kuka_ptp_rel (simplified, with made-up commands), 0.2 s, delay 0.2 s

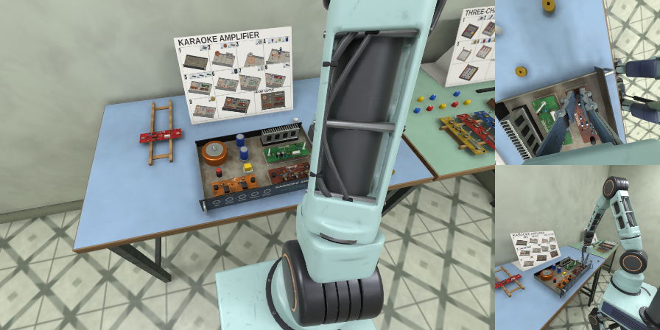R joints 6 25 -25 125 19 34 45, 374 -181 54, 0 0 -100, -100 0 0, 13. Torso joints 317. Base. Camera -8 120 644, 58 -12 -81, -21 -98 0

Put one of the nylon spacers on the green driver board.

PTP_REL {A1 -0.16, A2 -0.34, A3 -0.22, A4 -0.04, A5 -0.26, A6 0.34, A7 0.19}
GRIP(27.6)
